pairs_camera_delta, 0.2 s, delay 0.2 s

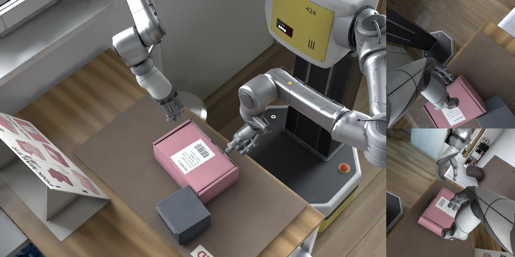R -73 -65 1741, 10 54 84, 64 61 -46, 59, tips 12 13 134, 25 88 135, 6 89 135, -12 89 132. L 124 61 1690, -56 69 45, -61 3 -80, 49, tips 13 -18 134, 25 -84 136, 6 -83 136, -12 -84 131. Base. Camera 1591, -4 -57 -82

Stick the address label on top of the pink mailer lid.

done
